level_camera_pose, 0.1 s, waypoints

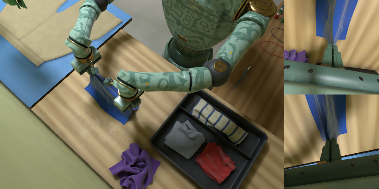R -206 831 474, 2 100 -1, -68 1 -73, 2. L -37 831 321, 1 100 0, 67 -1 74, 2. Base. Camera 933, 1 91 41, 100 -1 0
R449708369502600499432501427002 L491708330501600500567499574002 B500500500

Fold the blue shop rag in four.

R449705368501600498430499429001 L491705330501600500570499571000 B500500501
